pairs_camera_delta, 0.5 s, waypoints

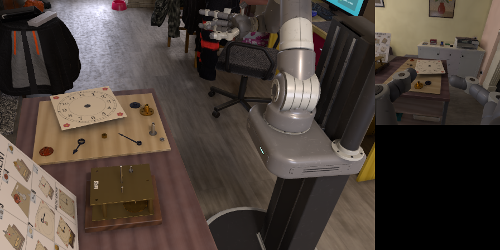R 90 -381 1421, -94 20 -27, -33 -59 74, 59, tips 0 -52 176, 30 125 157, 0 31 161, -30 125 157. Base. Camera 1640, 7 -80 -59

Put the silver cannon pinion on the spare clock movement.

position x=-1 y=+0 z=+0 grip=-29 thumb thumb_x=+0 thumb_y=+21 thumb_z=-18 index index_x=+0 index_y=+0 index_z=+0 middle middle_x=+0 middle_y=-8 middle_z=-1 ring ring_x=+0 ring_y=+0 ring_z=+0 | base forward=-1 left=+0 turn_left=+0.0
